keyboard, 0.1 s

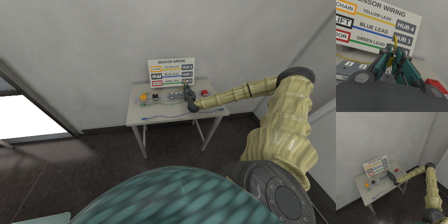R 152 557 788, -13 0 99, 99 1 12, 12. Base. Camera 670, 0 74 68, 100 0 0

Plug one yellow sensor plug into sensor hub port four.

> x12
